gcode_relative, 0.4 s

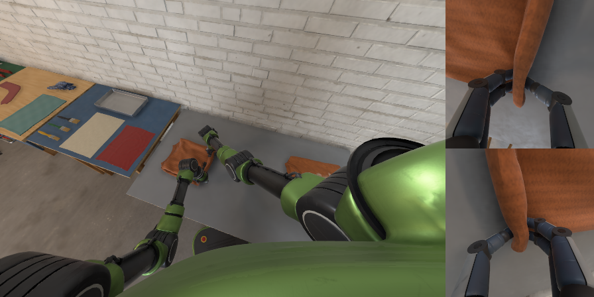R 625 -85 26, 17 15 -97, 56 80 22, 5, tips 0 -11 143, 12 12 145, -12 11 145. L 455 39 26, 20 14 -97, -55 -80 -23, 5, tips 0 10 143, 12 -12 145, -12 -11 145. Base. Head -15 58. Camera 101 -17 931, 51 -14 -85, -26 -97 0

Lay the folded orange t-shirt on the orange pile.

T1 G91 G1 X0.1 Y-0.3 Z7.3 A0.0 B0.0 C0.0 S0.0
T1 M100 (middle) 0.0 -1.3 -0.4
T2 G91 G1 X-0.7 Y-1.1 Z7.3 A0.0 B0.0 C0.0 S0.0
